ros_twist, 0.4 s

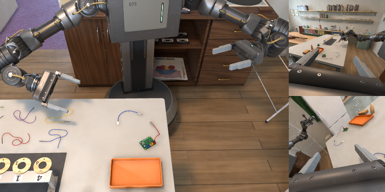R 512 -369 107, 36 89 -29, 81 -45 -37, 110. L 557 192 233, 7 -99 -9, -99 -6 -16, 110. Camera 1171 -242 773, -66 16 -73, 21 98 2

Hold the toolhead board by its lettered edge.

right_twist: {linear: {x: 0.114, y: 0.086, z: 0.000}, angular: {x: -0.23, y: -0.16, z: 0.31}}
right_gripper: {position: 0.066}
left_twist: {linear: {x: 0.045, y: -0.127, z: -0.065}, angular: {x: 0.08, y: 0.21, z: 0.66}}
left_gripper: {position: 0.068}
